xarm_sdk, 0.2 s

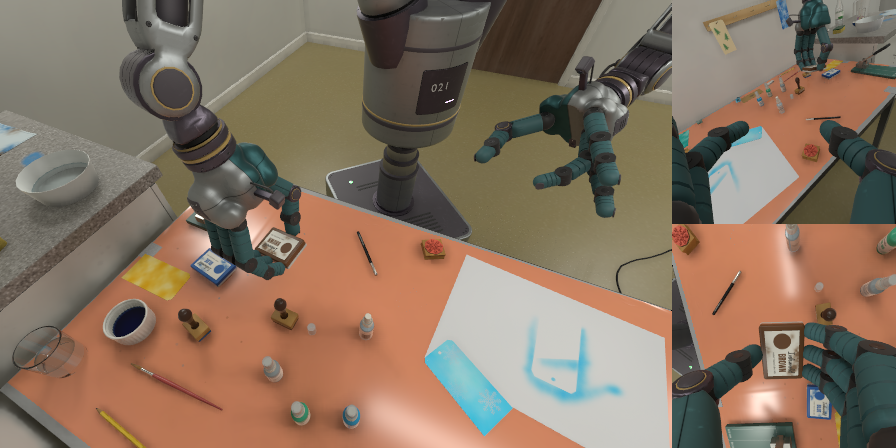R 531 -602 158, 11 24 -97, 58 -80 -13, 60, tips 0 -47 231, 37 40 234, 0 41 234, -37 41 234. L 587 -107 262, 20 -94 -29, -95 -12 -27, 111, tips 0 71 232, 37 -162 209, 0 -68 234, -37 -164 206. Camera 937 -599 685, -60 19 -77, 33 94 -2
right.set_servo_cartesian([530.9, -601.6, 158.1, -172.2, -13.0, 34.2])
right.set_gripper_position(252)
right.move_thumb(0.0, -47.2, 231.2)
right.move_index(36.8, 40.4, 234.3)
right.move_middle(0.0, 40.9, 234.4)
right.move_ring(-36.8, 41.5, 234.1)
left.set_servo_cartesian([586.7, -106.8, 261.6, -136.8, -66.7, -123.5])
left.set_gripper_position(467)
left.move_thumb(0.0, 71.3, 231.8)
left.move_index(36.8, -161.9, 208.8)
left.move_middle(0.0, -67.8, 234.2)
left.move_ring(-36.8, -164.3, 206.3)

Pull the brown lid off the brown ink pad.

right.set_servo_cartesian([538.8, -558.8, 172.5, -166.0, -18.1, 25.7])
right.set_gripper_position(189)
right.move_thumb(0.0, -19.7, 223.3)
right.move_index(36.9, 25.9, 230.5)
right.move_middle(0.0, 26.2, 230.7)
right.move_ring(-36.9, 29.0, 230.7)
left.set_servo_cartesian([581.4, -138.3, 264.6, -138.3, -59.9, -124.8])
left.set_gripper_position(468)
left.move_thumb(0.0, 70.8, 231.8)
left.move_index(36.9, -164.0, 206.9)
left.move_middle(0.0, -68.0, 234.4)
left.move_ring(-36.9, -163.8, 206.4)
